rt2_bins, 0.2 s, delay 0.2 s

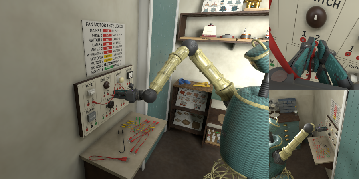R 891 -19 1111, 96 -24 -12, -24 -97 0, 11. Base. Camera 617 921 1500, 15 -93 -34, -99 -17 2

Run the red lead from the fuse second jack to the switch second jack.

0 134 126 127 127 127 128 255 128 128 128
